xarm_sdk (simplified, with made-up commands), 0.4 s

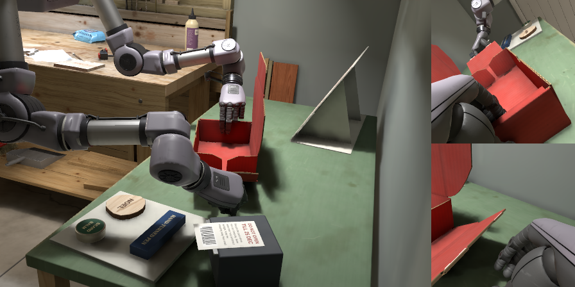R 506 -278 27, -2 50 -86, 99 14 6, 19, tips 15 30 124, 22 64 126, 5 64 126, -11 40 66, -27 37 60. L 493 117 50, 0 -17 -98, -3 98 -17, 12, tips 15 -31 124, 21 -59 125, 5 -57 125, -11 -40 66, -27 -38 59. Base. Camera 513 -1093 515, -3 92 -39, 100 6 5
right.set_servo_cartesian([505.7, -278.2, 27.1, 176.1, -30.1, 100.1])
right.set_gripper_position(171)
right.move_thumb(14.7, 29.7, 124.5)
right.move_index(22.0, 64.1, 125.5)
right.move_middle(5.0, 64.0, 125.6)
right.move_ring(-11.3, 39.6, 66.0)
right.move_little(-27.0, 37.5, 59.9)
left.set_servo_cartesian([492.7, 117.1, 50.3, -170.0, -0.1, -178.0])
left.set_gripper_position(104)
left.move_thumb(14.8, -31.3, 124.5)
left.move_index(21.5, -58.9, 125.2)
left.move_middle(5.0, -57.0, 125.4)
left.move_ring(-11.3, -40.2, 65.7)
left.move_little(-27.1, -37.9, 59.5)
base.move(0.0, 0.0, 0.0)

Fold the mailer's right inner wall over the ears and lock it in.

right.set_servo_cartesian([505.7, -278.3, 27.5, 176.1, -29.9, 100.2])
right.set_gripper_position(176)
right.move_thumb(15.1, 28.9, 124.7)
right.move_index(22.1, 64.1, 125.6)
right.move_ring(-11.4, 40.3, 65.2)
right.move_little(-27.1, 36.8, 59.4)
left.set_servo_cartesian([491.1, 115.5, 33.8, -174.5, 0.0, -178.0])
left.set_gripper_position(72)
left.move_thumb(14.9, -29.5, 124.3)
left.move_index(21.3, -51.4, 125.3)
left.move_middle(5.0, -54.1, 125.7)
left.move_ring(-11.3, -40.2, 65.6)
left.move_little(-27.0, -37.7, 59.8)
base.move(0.0, 0.1, 0.0)
